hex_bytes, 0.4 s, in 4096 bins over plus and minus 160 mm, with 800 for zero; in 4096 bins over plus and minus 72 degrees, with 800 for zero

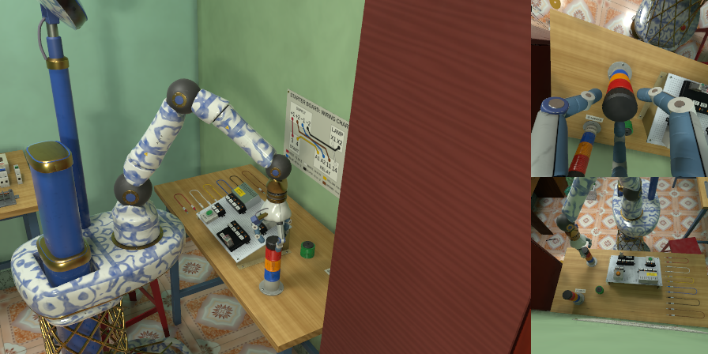R 65 898 1263, 0 100 0, -30 0 95, 58, tips 0 -37 146, 32 18 146, -32 18 146. Base. Camera 1862, 2 47 88, 100 -4 0

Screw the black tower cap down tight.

7FD8017F98007FE3EFAD98008378017C47DF8008327E0800800800800
